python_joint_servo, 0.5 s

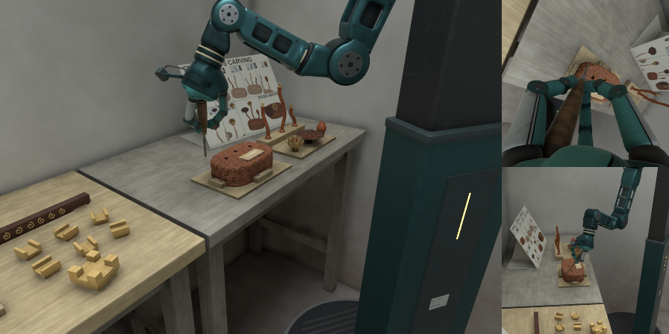R joints -77 13 105 10 -91 123, 212 402 193, 41 -1 -91, 59 -76 27, 9, tips 0 -23 152, 5 3 151, -8 5 151. Torso joints 820. Base. Camera -581 535 443, 87 -27 -42, -30 -95 -1
arm.servo_j([-1.351, 0.232, 1.831, 0.166, -1.582, 2.154])
arm.gripper.move(0.009)
arm.move_thumb(0.000, -0.023, 0.152)
arm.move_index(0.005, 0.003, 0.151)
arm.move_middle(-0.008, 0.005, 0.151)
torso.move(0.820)
base.move(0.000, 0.000, 0.000)

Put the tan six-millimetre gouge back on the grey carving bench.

arm.servo_j([-1.348, 0.030, 1.680, 0.317, -0.835, 1.789])
arm.gripper.move(0.000)
arm.move_thumb(0.000, -0.013, 0.148)
arm.move_index(-0.001, -0.003, 0.146)
arm.move_middle(-0.001, -0.001, 0.147)
